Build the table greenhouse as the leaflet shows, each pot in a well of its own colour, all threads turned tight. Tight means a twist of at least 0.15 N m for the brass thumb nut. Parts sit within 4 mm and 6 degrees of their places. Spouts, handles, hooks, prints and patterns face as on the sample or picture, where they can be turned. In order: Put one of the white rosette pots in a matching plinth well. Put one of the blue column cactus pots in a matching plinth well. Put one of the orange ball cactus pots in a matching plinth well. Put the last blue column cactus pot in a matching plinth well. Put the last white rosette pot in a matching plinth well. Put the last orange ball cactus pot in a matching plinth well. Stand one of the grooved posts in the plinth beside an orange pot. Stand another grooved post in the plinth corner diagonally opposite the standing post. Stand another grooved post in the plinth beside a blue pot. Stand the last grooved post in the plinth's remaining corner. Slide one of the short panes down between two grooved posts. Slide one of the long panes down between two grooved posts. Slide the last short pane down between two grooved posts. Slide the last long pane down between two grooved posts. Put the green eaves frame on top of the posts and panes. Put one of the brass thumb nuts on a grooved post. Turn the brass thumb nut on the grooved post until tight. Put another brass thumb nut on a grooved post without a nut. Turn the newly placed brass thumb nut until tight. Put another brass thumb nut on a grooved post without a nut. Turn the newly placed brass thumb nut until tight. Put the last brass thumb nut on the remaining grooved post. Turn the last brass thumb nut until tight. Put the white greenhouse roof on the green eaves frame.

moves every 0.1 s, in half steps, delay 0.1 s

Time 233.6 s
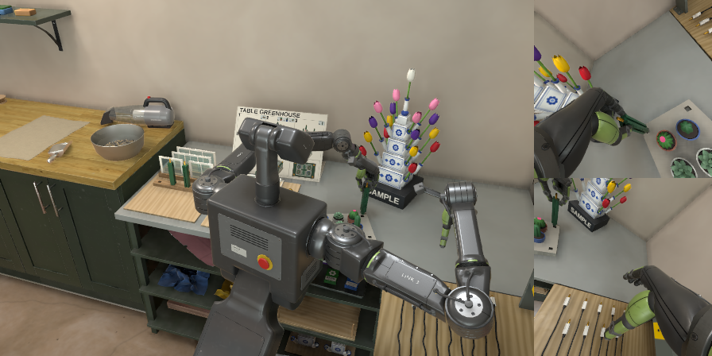C532 R628705496499600500555501584096t515488623i521606624m504606625r487607622l472604602e603685407 L588730591500600501400500496006t515467624i515439625m507455563r490458556l478458551e488683593

hold
hold
L497504501499502497500
L497508503
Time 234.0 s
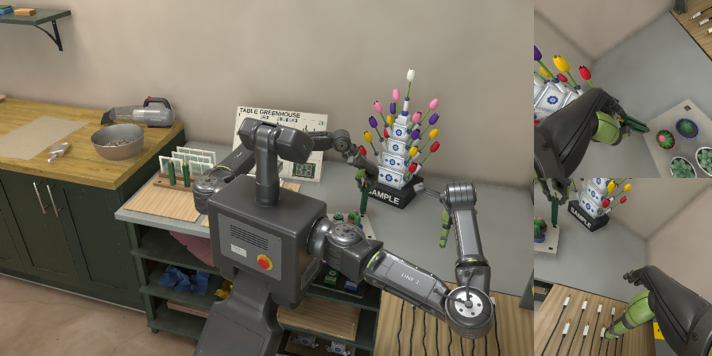C532 R628705496499600500555501584096t515488623i521606624m504606625r487607622l472604602e603685407 L588730591500600500400500497006t516468624i515439625m507455563r490457556l478458551e488684593

L495512502499502497500
L496512498
L496512498
L498510499
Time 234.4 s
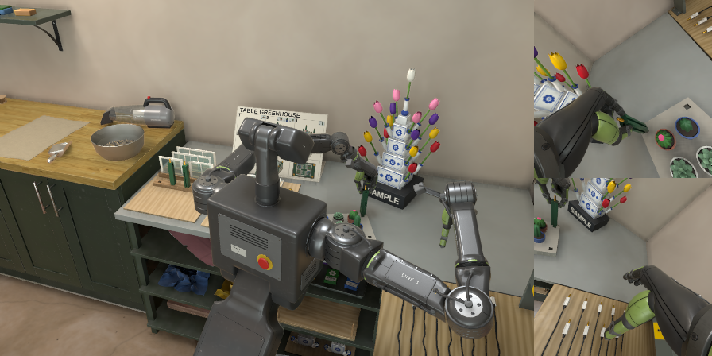C532 R628705496499600500555501584096t515488623i521606624m504606625r487607622l472604602e603685407 L588733591501600500400501498006t516468624i515439625m507455563r490457556l478458551e487686593

hold
hold
hold
L496508500t502476491i504523490m500500501r500500501l500500501
L496516500t505463482i508535481
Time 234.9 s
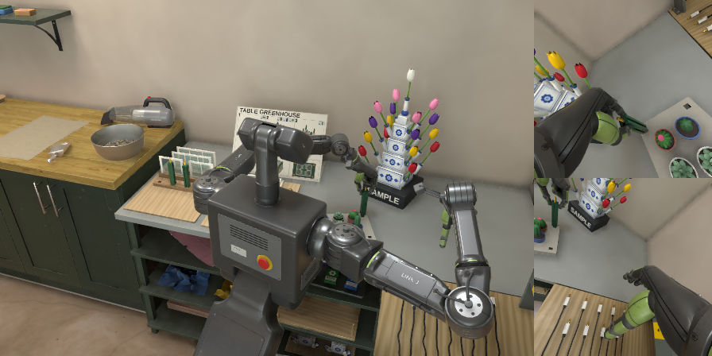C532 R628705496499600500555501584096t515488623i521606624m504606625r487607622l472604602e603685407 L588734591502600500400502498006t516468624i515439625m507455563r490457556l478458551e487686593

L496520500t506459478i509538477
L496522500r500500499l501500500
Li508539477m500500499l501500499
Lt505461479
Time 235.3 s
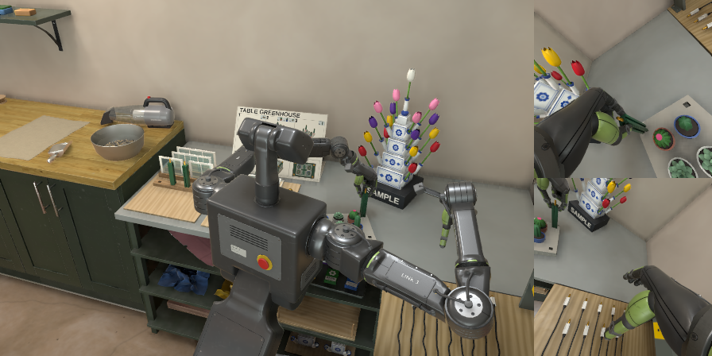C532 R628705496499600500555501584096t515488623i521606624m504606625r487607622l472604602e603685407 L588737591502600500400502498004t516466623i516439625m507455564r490457557l478458552e487688593

hold
hold
L497504501
L497500501
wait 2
Lt502479492i503522491
Lt500499500i500501500
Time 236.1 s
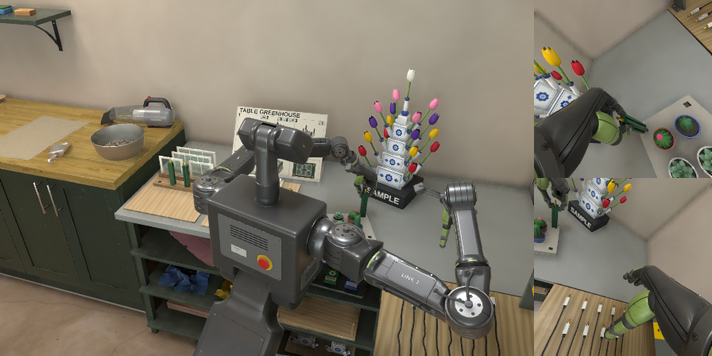C532 R628705496499600500555501584096t515488623i521606624m504606625r487607622l472604602e603685407 L588737592502600500400502497005t516466624i515439625m507455563r490457556l478458551e487688593

Lt500502500i500498500
L497500501t500504500i500496500
Lt500509500i500492500m500500502r500501502l500501501
Lt500510500i500491500m500503504r500502504l501503503
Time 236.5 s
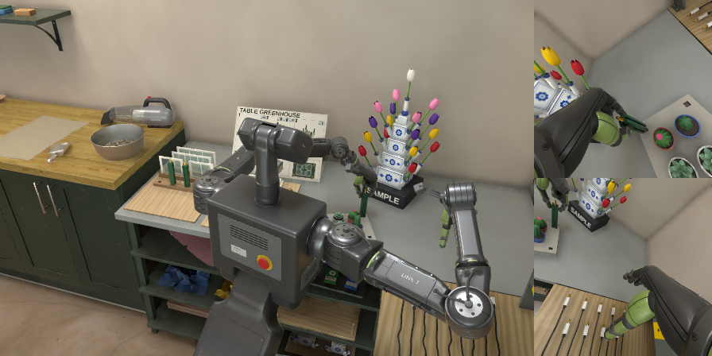C532 R628705496499600500555501584096t515488623i521606624m504606625r487607622l472604602e603685407 L588737592501600500400501498012t515471624i515434625m507455563r490458556l478459551e487688593

Lt500506500i500496500m500502507r500501503l500502505
Lm500501507r500501506
L496486498t500499500m500500506l500500502
L496470498m500499504r500501505l500499503e498476499
